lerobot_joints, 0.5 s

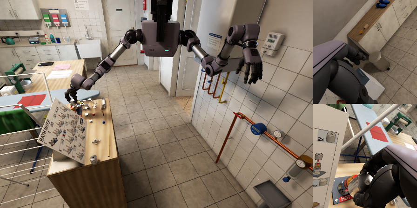R joints 4 45 85 9 -100 104, 367 -661 187, 1 0 -100, -36 -93 0, 37, tips 15 20 124, 23 72 125, 5 72 125, -12 43 56, -28 40 51. L joints 57 26 95 27 -115 3, 592 425 530, 0 0 -100, -100 0 0, 96, tips 15 12 123, 26 -105 124, 5 -106 125, -16 -106 122, -40 -102 103. Torso joints 765. Base. Camera 1309 -18 831, -83 0 -57, -1 100 3
{"right_j1.pos": 3.8, "right_j2.pos": 45.2, "right_j3.pos": 84.9, "right_j4.pos": 9.5, "right_j5.pos": -100.3, "right_j6.pos": 104.5, "right_grip.pos": 38, "right_thumb_x.pos": 14.8, "right_thumb_y.pos": 20.0, "right_thumb_z.pos": 124.1, "right_index_x.pos": 22.7, "right_index_y.pos": 71.6, "right_index_z.pos": 125.4, "right_middle_x.pos": 5.0, "right_middle_y.pos": 71.9, "right_middle_z.pos": 125.3, "right_ring_x.pos": -11.8, "right_ring_y.pos": 42.6, "right_ring_z.pos": 55.6, "right_little_x.pos": -27.7, "right_little_y.pos": 40.0, "right_little_z.pos": 50.5, "left_j1.pos": 57.0, "left_j2.pos": 26.5, "left_j3.pos": 95.1, "left_j4.pos": 27.4, "left_j5.pos": -114.5, "left_j6.pos": 2.5, "left_grip.pos": 100, "left_thumb_x.pos": 15.0, "left_thumb_y.pos": 12.0, "left_thumb_z.pos": 123.1, "left_index_x.pos": 25.9, "left_index_y.pos": -105.4, "left_index_z.pos": 124.4, "left_middle_x.pos": 5.0, "left_middle_y.pos": -106.2, "left_middle_z.pos": 125.3, "left_ring_x.pos": -16.1, "left_ring_y.pos": -106.3, "left_ring_z.pos": 121.7, "left_little_x.pos": -39.7, "left_little_y.pos": -102.0, "left_little_z.pos": 103.2, "t1.pos": 764.6, "forward.pos": 0.0, "left.pos": 0.0, "turn_left.pos": 0.0}

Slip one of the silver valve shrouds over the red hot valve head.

{"right_j1.pos": 5.1, "right_j2.pos": 49.8, "right_j3.pos": 79.2, "right_j4.pos": 15.0, "right_j5.pos": -101.3, "right_j6.pos": 108.9, "right_grip.pos": 23, "right_thumb_x.pos": 16.0, "right_thumb_y.pos": 33.5, "right_thumb_z.pos": 121.5, "right_index_x.pos": 22.7, "right_index_y.pos": 64.4, "right_index_z.pos": 124.1, "right_middle_x.pos": 5.0, "right_middle_y.pos": 65.4, "right_middle_z.pos": 123.3, "right_ring_x.pos": -11.6, "right_ring_y.pos": 42.2, "right_ring_z.pos": 55.9, "right_little_x.pos": -27.5, "right_little_y.pos": 40.1, "right_little_z.pos": 50.5, "left_j1.pos": 57.0, "left_j2.pos": 26.4, "left_j3.pos": 95.1, "left_j4.pos": 27.4, "left_j5.pos": -114.5, "left_j6.pos": 2.5, "left_grip.pos": 100, "left_thumb_x.pos": 15.0, "left_thumb_y.pos": 11.9, "left_thumb_z.pos": 123.1, "left_index_x.pos": 25.9, "left_index_y.pos": -105.4, "left_index_z.pos": 124.4, "left_middle_x.pos": 5.0, "left_middle_y.pos": -106.2, "left_middle_z.pos": 125.3, "left_ring_x.pos": -16.1, "left_ring_y.pos": -106.3, "left_ring_z.pos": 121.7, "left_little_x.pos": -39.7, "left_little_y.pos": -102.0, "left_little_z.pos": 103.2, "t1.pos": 764.6, "forward.pos": -0.1, "left.pos": -0.1, "turn_left.pos": 0.0}
